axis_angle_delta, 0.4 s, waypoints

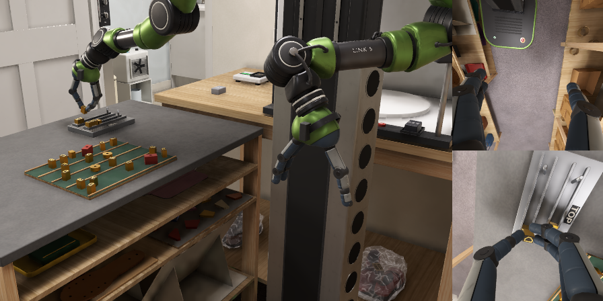R 101 -774 87, 2 -18 -98, -51 85 -16, 10, tips 0 -14 145, 12 11 145, -12 16 147. L 223 189 139, 0 0 -100, 0 100 0, 126, tips 0 75 145, 12 -74 147, -12 -74 147. Base. Camera 955 643 533, -69 -63 -36, -68 74 0

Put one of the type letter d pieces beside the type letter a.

right position: -0.7 -0.7 -1.6; rotation: -0.24 0.27 -0.93 1.4; gripper: 0.0; thumb: 0.0 0.2 -0.1; index: 0.0 0.1 0.0; middle: 0.0 -0.4 -0.1
left position: 0.0 0.0 0.0
base: 0.0 0.0 0.0
